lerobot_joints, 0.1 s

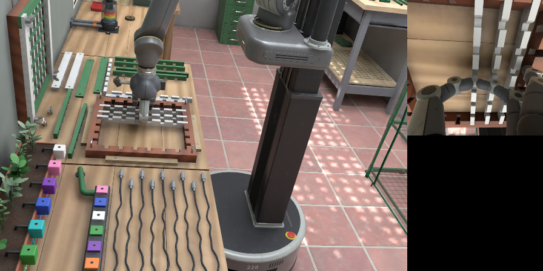R joints -30 49 -8 116 11 19 95, 485 172 815, 0 -3 -100, 0 -100 3, 5, tips 0 -16 158, 30 106 170, 0 12 160, -30 110 169. Torso joints 849. Base. Camera 512 1468 1600, -16 -83 -54, -99 10 13
{"j1.pos": -30.3, "j2.pos": 49.3, "j3.pos": -8.1, "j4.pos": 115.6, "j5.pos": 11.1, "j6.pos": 19.3, "j7.pos": 94.7, "grip.pos": 3, "thumb_x.pos": 0.0, "thumb_y.pos": -15.7, "thumb_z.pos": 158.0, "index_x.pos": 30.3, "index_y.pos": 105.9, "index_z.pos": 170.4, "middle_x.pos": 0.0, "middle_y.pos": 12.3, "middle_z.pos": 159.9, "ring_x.pos": -30.3, "ring_y.pos": 110.1, "ring_z.pos": 168.8, "t1.pos": 849.3, "forward.pos": 0.0, "left.pos": 0.0, "turn_left.pos": 0.0}

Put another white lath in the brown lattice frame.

{"j1.pos": -31.9, "j2.pos": 50.3, "j3.pos": -9.3, "j4.pos": 114.8, "j5.pos": 10.9, "j6.pos": 19.7, "j7.pos": 95.6, "grip.pos": 0, "thumb_x.pos": 0.0, "thumb_y.pos": -13.2, "thumb_z.pos": 156.7, "index_x.pos": 30.3, "index_y.pos": 106.0, "index_z.pos": 170.3, "middle_x.pos": 0.0, "middle_y.pos": 8.5, "middle_z.pos": 158.6, "ring_x.pos": -30.3, "ring_y.pos": 113.9, "ring_z.pos": 165.9, "t1.pos": 849.4, "forward.pos": 0.0, "left.pos": 0.0, "turn_left.pos": 0.0}
